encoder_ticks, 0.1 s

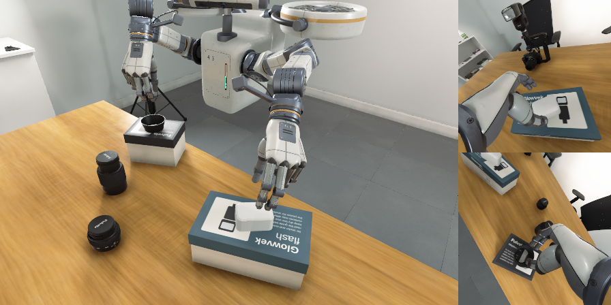R joints 116 -4 -82 47 -82 90 -153, 484 93 225, -23 -7 -97, 85 47 -23, 28, tips 15 25 124, 24 69 126, 6 68 126, -10 41 66, -22 39 59. L joints -46 127 30 47 114 -45 34, 578 533 177, 30 -10 -95, -71 -69 -15, 74, tips 15 -2 125, 23 -91 125, 6 -92 125, -10 -40 61, -21 -40 56. Torso joints 354. Camera 943 746 550, -64 -51 -57, -63 77 2
3372,2000,1117,2586,1113,3068,307,28,15,25,124,24,69,126,6,68,126,-10,41,66,-22,39,59,1528,3495,2394,2588,3341,1541,2435,74,15,-2,125,23,-91,125,6,-92,125,-10,-40,61,-21,-40,56,354

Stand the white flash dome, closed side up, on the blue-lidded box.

3372,2000,1117,2585,1113,3068,307,28,15,26,124,24,68,126,6,68,126,-10,41,66,-21,39,59,1596,3489,2387,2600,3327,1486,2425,75,15,-2,125,23,-91,125,6,-92,125,-10,-40,65,-21,-40,58,354
